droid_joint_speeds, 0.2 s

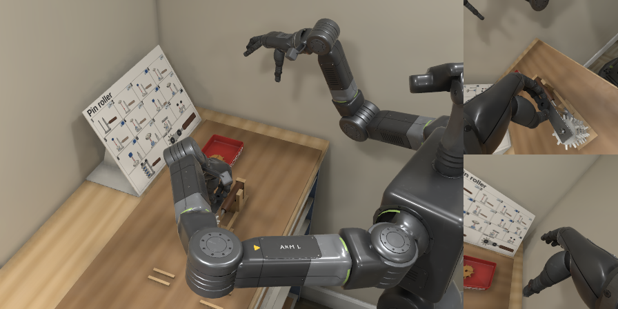R joints 67 13 -17 100 14 -102 19, 597 -183 331, 38 -1 -92, 92 0 38, 96, tips 15 -12 123, 21 106 124, 4 106 125, -13 107 122, -28 104 102. L joints 103 51 -100 93 125 -64 -52, 471 174 158, 0 0 -100, -6 100 0, 19, tips 15 -30 124, 24 -65 126, 6 -63 125, -10 -42 56, -22 -41 52. Torso joints 318. Base. Camera -148 914 1100, 47 -61 -64, -78 -62 1

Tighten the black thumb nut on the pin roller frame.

[0.00, 0.00, 0.00, 0.00, 0.00, 0.00, 0.00, 0.00, 0.000, 0.000, 0.000, 0.000, 0.000, 0.000, 0.000, 0.000, 0.000, 0.000, 0.000, 0.000, 0.000, 0.000, 0.000, -0.16, -0.58, 0.16, -0.90, 0.46, -1.29, -1.88, 0.95, 0.000, 0.000, 0.000, 0.000, 0.000, 0.000, 0.000, 0.000, 0.000, 0.000, 0.000, 0.000, 0.000, 0.000, 0.000, -0.001, 0.000, 0.000, 0.00]
